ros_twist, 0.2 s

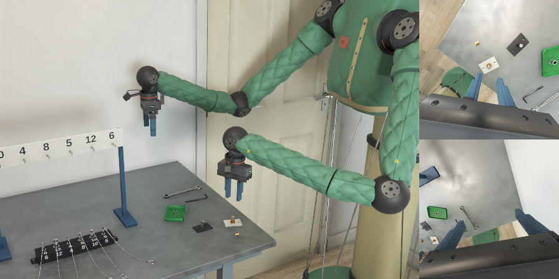R 869 -267 237, 0 0 -100, 0 -100 0, 110. L 673 148 111, 1 0 -100, 63 -78 0, 32. Camera 1254 1521 901, -31 -88 -36, -94 33 1

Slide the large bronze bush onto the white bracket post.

finished: true
